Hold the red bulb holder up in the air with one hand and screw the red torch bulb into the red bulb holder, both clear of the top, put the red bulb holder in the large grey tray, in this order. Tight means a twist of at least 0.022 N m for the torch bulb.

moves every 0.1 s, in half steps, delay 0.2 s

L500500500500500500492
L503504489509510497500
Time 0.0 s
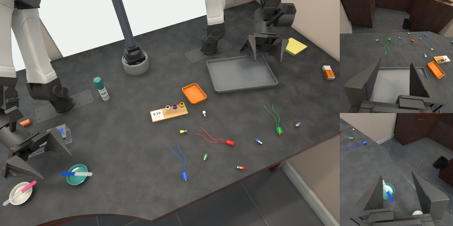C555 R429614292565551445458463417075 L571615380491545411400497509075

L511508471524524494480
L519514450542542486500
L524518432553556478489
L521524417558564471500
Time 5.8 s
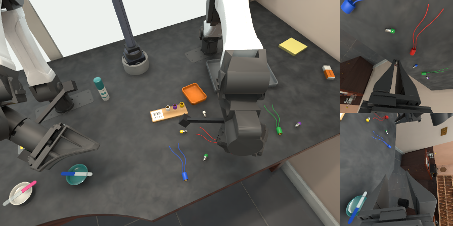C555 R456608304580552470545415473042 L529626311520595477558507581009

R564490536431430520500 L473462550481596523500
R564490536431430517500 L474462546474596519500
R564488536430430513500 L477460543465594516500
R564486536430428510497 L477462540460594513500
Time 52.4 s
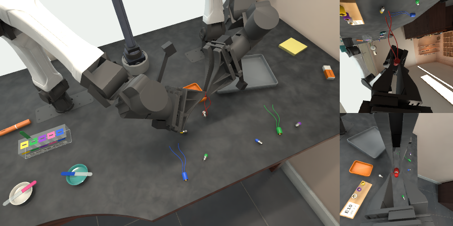C555 R515604337580554526557445439028 L515602339425521438551458424013

R503502497384424463500
R500504497380422465500
R499504496378422463500
R500500500378420463500
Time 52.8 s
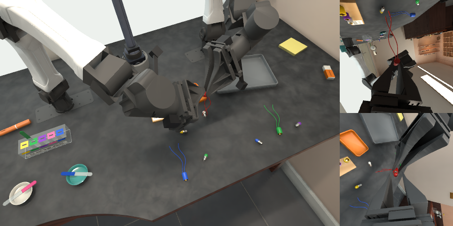C555 R515603337581554525553416511028 L515602339425521438551458424013

R500498503378420463500
R499500501380420465500
R496498501380420465500
R499496499380420465500
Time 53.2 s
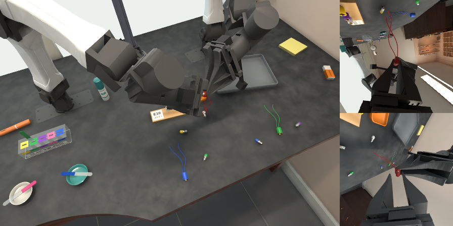C555 R515604337580554525513444582028 L515602339425521438550458424013

R501492499378420463500
R500494500378422463500
R499498501378420463500
R497500500380420465500
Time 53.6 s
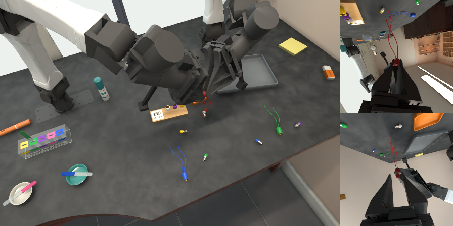C555 R515604337581554524464513592028 L515602339425521438550458424013

R499498499380420465500
R499496499380422465500
R499496501387426466500
R499496501417446476500
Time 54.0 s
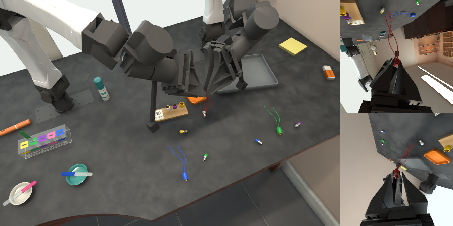C555 R515604336581554524441572535028 L515602339425521438550458424013

hold
hold
R500496503
R499496501497500497481
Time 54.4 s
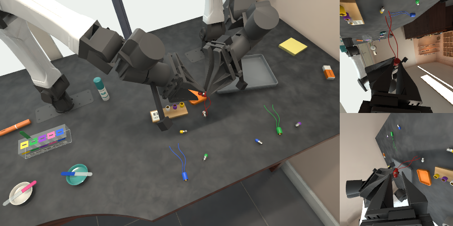C555 R515604336580555523445583493028 L515602339425521438551458424013

R499496499
hold
hold
R499500501506504503500
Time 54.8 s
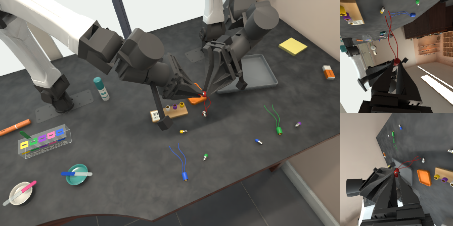C555 R515604336581554523446584493009 L515603339425521438551458424013

R500500500539526513500
R500500500577552524500
R501500499606572532500
R502500496618580535500
R503500500620582535500
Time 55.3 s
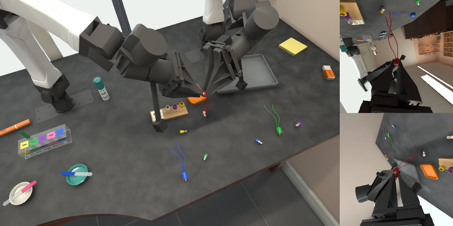C555 R514604336581554523441572535009 L515602340424521438550458424013

R506498500620582535500
R504498499620582535500
R504498499620582535500
R506498497619582534500
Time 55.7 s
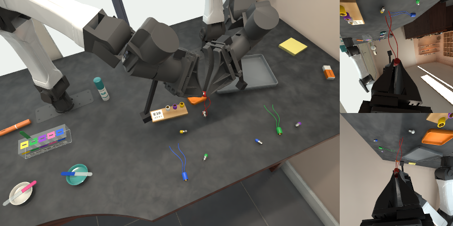C555 R514604337580555524464512593009 L515602340424521438550458424013

R506498497619582534500
R504502496620582535500
R503504494620582535500
R503504494620582535500
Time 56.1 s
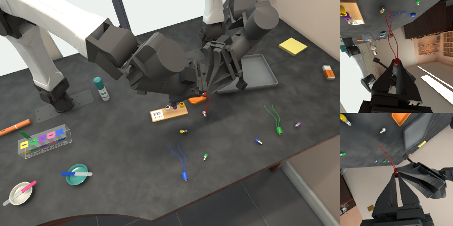C555 R515604337580555524514444581009 L515602340424521438550458424013

R502504493619582537500
R502500493619580537500
R500498494619580537500
R500498497619580537500
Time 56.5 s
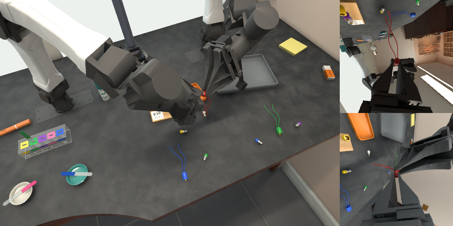C555 R515604337580555525554416511009 L515602340424521438550458424013

R500498500612576535519
R499500499580552524500
R496500496542528513500
R497500500515510505500
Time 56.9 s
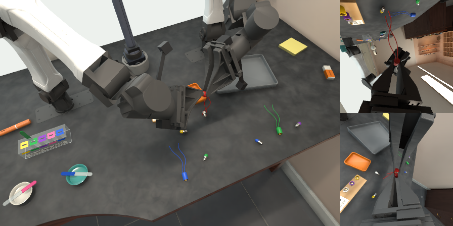C555 R516603337580554526557445439009 L515602340424521438550458424013

R499498501
hold
R497498497493498498500
R499498496459476489500
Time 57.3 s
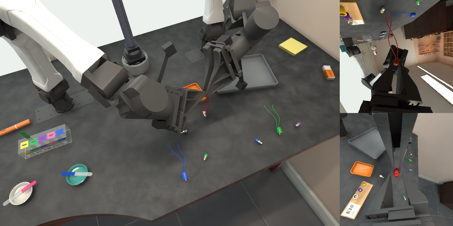C555 R515604337580554527556451433028 L515602340424521438550458424013

R500498494422450477500
R503498494394432468500
R504502496382424465500
R500506497381422463500
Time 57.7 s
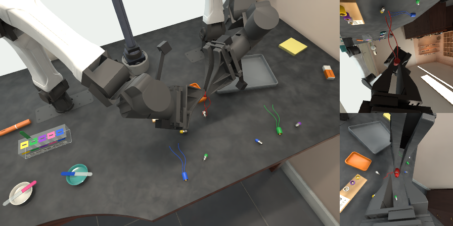C555 R515603337580554526560426469028 L515602340424521438550458424013

R500504497380420465500
R500500500380418465500
R501496501378420463500
R499502501380420465500
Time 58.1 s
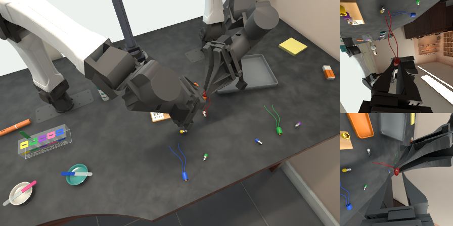C555 R515603337580554524537422551028 L515602340424521438550458424013

R496502501381420466500
R497496500380420465500
R499492499378418463500
R500494500378418463500
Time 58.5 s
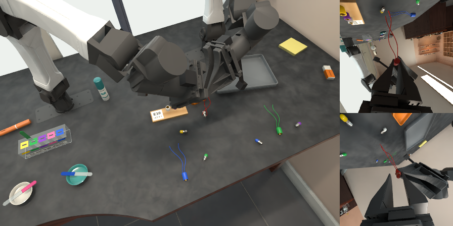C555 R515604337580555524488475596028 L515602340424521438550458424013

R500496500380418465500
R500498500381420466500
R500498500380418465500
R499496499380418465500
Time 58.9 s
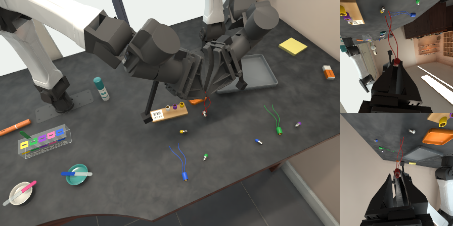C555 R515604337580555524447547571028 L515602340424521438550458424013

R497496500387424466480
R499496501420446476500
R498496504458472487500
hold
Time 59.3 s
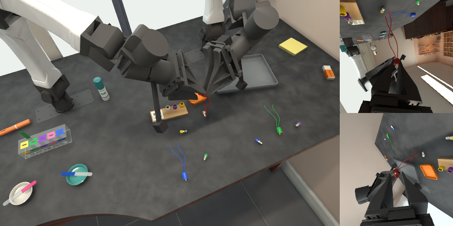C555 R515604336580555523443582501009 L515603340424521438550459424013

R497498503501502501500
R500500503535522511497
R503500503570546520507
R503500500597564528500
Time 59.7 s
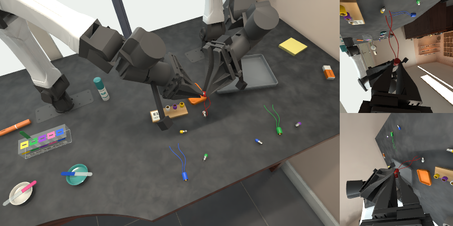C555 R515604337580555523443582501009 L515602340424521438550459424013

R504498499605572531500
R504498502608574531500
R507498502609574529500
R506496500609574529500
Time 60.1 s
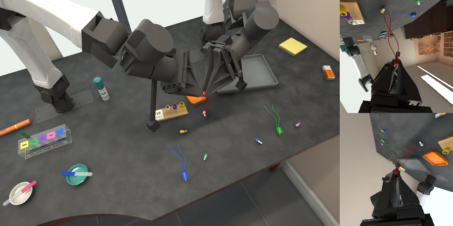C555 R514604336580556524445551566009 L515603340424521438550459424013

R507496499609574529500
R507496499608574531500
R507496496608574531500
R509496495608574531500
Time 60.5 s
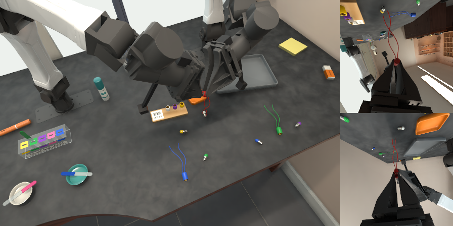C555 R514604337580555525479487597009 L515603340424521438550459424013

R507498493608574531500
R506500492608574531500
R505500490608576531500
R503498492608576531500
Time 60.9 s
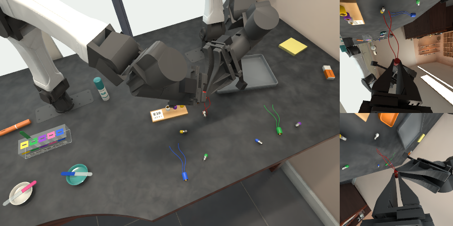C555 R515604338579555526525431568009 L515603340424521438550459424013

R502498490609576532500
R500498492611574534500
R500498494608572534500
R499498499594564530500
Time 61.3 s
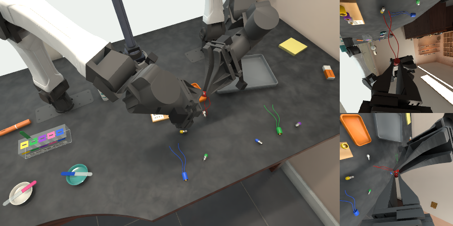C555 R515604337581553526555417499009 L515603340424521438550459424013

R499498501580552524500
R497498500560540518500
R499496501545528513500
R499496501527518508500
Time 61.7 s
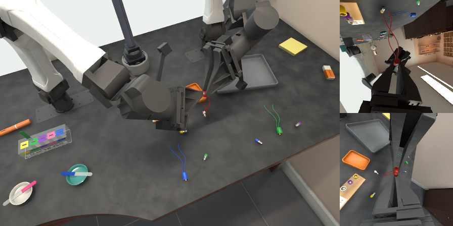C555 R516604337581554525557441443009 L515603340424521438550459424013

R500496503514508503500
hold
R500494503
R500494503501500499523
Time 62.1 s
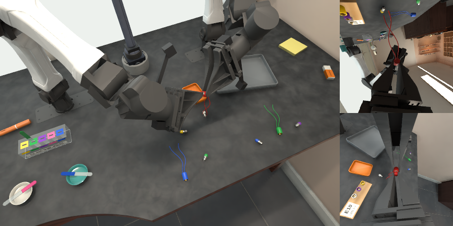C555 R515604337580554525555450433009 L515602340424521438550458424013

hold
hold
hold
R497492503501500499503
R480480496
